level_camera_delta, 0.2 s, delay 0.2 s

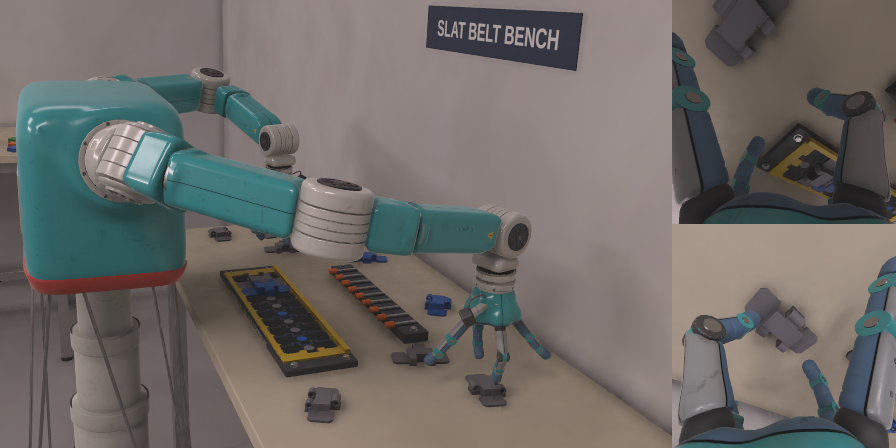R 250 537 1072, 0 100 0, -16 0 99, 62, tips 0 -38 123, 94 0 111, 0 37 123, -94 0 111. L -113 518 1642, 1 100 0, 97 -1 24, 62, tips 0 37 123, 95 0 110, 0 -38 123, -96 0 109. Base. Camera 586, 1 29 96, 100 -3 0

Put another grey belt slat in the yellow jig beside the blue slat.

R500500500500500500501t500501500i503500497m500500500r497500497 L509514577500505500501t500500500i501500500r500500500
